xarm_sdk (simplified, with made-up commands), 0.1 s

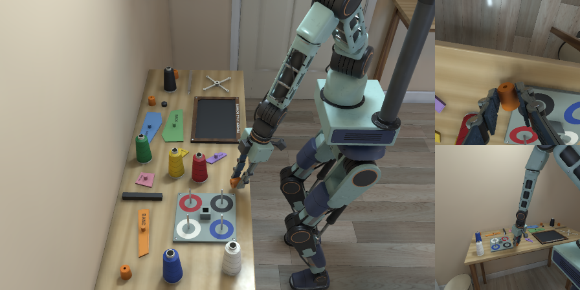R 380 241 58, 29 4 -96, -40 91 -9, 29. Base. Camera 446 1174 1057, 1 -74 -67, -100 -1 1
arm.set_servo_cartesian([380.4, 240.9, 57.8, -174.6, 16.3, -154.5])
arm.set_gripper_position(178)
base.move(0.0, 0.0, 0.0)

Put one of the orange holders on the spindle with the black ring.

arm.set_servo_cartesian([381.9, 244.1, 65.7, -168.5, 11.4, -147.3])
arm.set_gripper_position(0)
